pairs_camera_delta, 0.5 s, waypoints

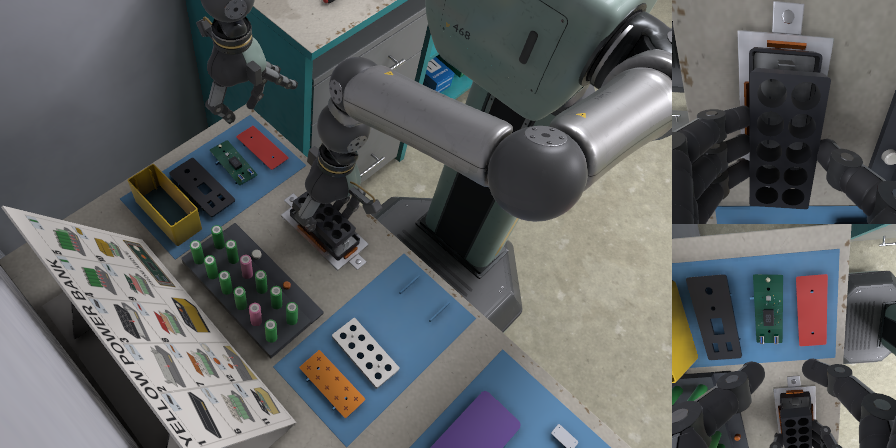R -163 -199 1058, -5 52 85, 72 -57 39, 28, tips 0 -24 145, 23 99 132, 0 22 147, -23 99 132. L -20 -18 1080, -14 52 84, -72 53 -45, 46, tips 0 32 144, 23 -31 146, 0 -31 146, -23 -31 146. Base. Camera 968, 6 -52 -85

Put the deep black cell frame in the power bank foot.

R: position x=+0 y=+0 z=+0 thumb thumb_x=+0 thumb_y=+0 thumb_z=+1 index index_x=+0 index_y=+3 index_z=-3 middle middle_x=+0 middle_y=+1 middle_z=-1 ring ring_x=+0 ring_y=+3 ring_z=-3 | L: position x=+2 y=+4 z=+2 grip=-15 thumb thumb_x=+0 thumb_y=-8 thumb_z=-2 index index_x=+0 index_y=+5 index_z=-1 middle middle_x=+0 middle_y=+4 middle_z=-1 ring ring_x=+0 ring_y=+5 ring_z=-1
